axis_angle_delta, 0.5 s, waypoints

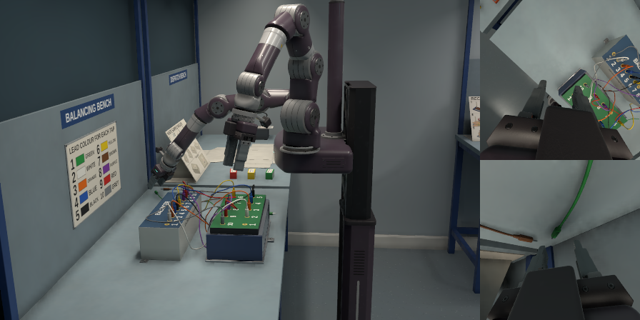R 697 -315 47, 54 -35 -77, 55 84 0, 50. L 247 444 339, 21 14 -97, 58 -82 1, 50. Base. Camera 72 1825 696, 11 -96 -24, -99 -11 -2

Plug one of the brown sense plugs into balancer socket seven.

right position: -0.1 0.0 1.7
left position: 0.0 0.0 0.0; rotation: -0.93 -0.36 0.01 0.1
base: 0.0 0.0 0.0
